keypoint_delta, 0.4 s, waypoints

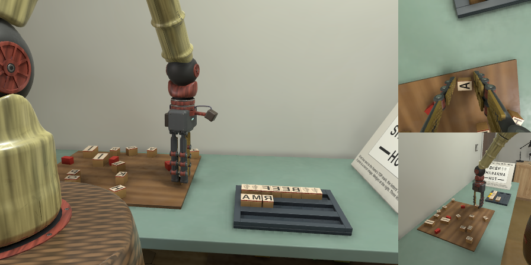R -43 344 918, -1 100 -1, -30 -1 -95, 44. Base. Camera 386, 0 25 97, 100 0 0

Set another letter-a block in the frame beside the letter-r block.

R500500500494499482506500519 B500500500
